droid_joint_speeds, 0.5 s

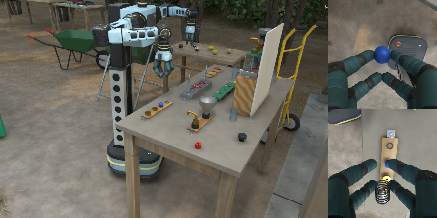R joints 102 110 -98 132 89 -94 37, 299 -417 1011, 1 0 -100, 97 -26 1, 15, tips 18 -16 131, 19 16 131, -19 15 131, -19 -15 131. L joints 105 92 -101 136 -88 93 -41, 327 317 1021, 0 0 -100, 8 -100 0, 20, tips 19 17 131, 19 -18 131, -19 -7 127, -19 7 127. Torso joints 737. Base. Camera 601 -1704 1481, -20 87 -46, 97 24 3

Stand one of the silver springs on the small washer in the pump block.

[0.00, 0.00, 0.00, 0.00, 0.00, 0.00, 0.00, 0.87, 0.000, 0.000, 0.000, 0.000, 0.000, 0.000, 0.000, 0.000, -0.002, 0.000, 0.000, 0.000, 0.00, 0.00, 0.00, 0.00, 0.00, 0.00, 0.00, 0.96, 0.000, 0.000, 0.000, 0.000, 0.000, 0.000, 0.000, 0.000, 0.000, 0.000, 0.000, 0.000, 0.000, 0.027, 0.000, -0.004]
